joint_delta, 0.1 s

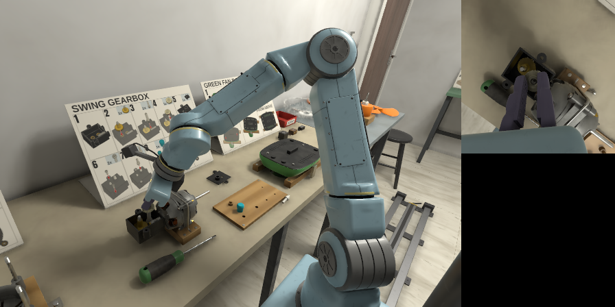R joints 38 32 79 125 -65 32 -159, 469 209 113, 34 37 -86, 74 -67 0, 14. Torso joints 365. Base. Camera 16 458 509, 57 -67 -47, -73 -68 7

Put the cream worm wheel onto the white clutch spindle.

R492500488504493490511486 B500500500
